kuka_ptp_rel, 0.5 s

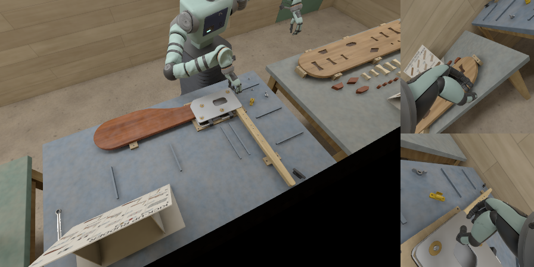R joints 57 59 -27 112 85 -110 84, 560 -244 96, 0 0 -100, 100 -2 0, 12, tips 14 22 91, 14 56 92, 6 37 62. L joints 83 111 -68 124 106 -58 45, 466 355 150, 0 0 -100, -98 20 0, 12, tips 13 -27 104, 18 -52 105, 3 -52 105. Torso joints 192. Base. Camera 1018 -820 845, -42 31 -85, 62 78 -3

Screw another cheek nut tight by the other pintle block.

R: PTP_REL {A1 5.97, A2 -14.41, A3 -2.46, A4 -8.54, A5 4.19, A6 8.25, A7 -33.08}
R: GRIP(11.7)
L: PTP_REL {A1 0.01, A2 0.05, A3 0.01, A4 0.03, A5 0.03, A6 0.01, A7 -0.02}
L: GRIP(13.0)
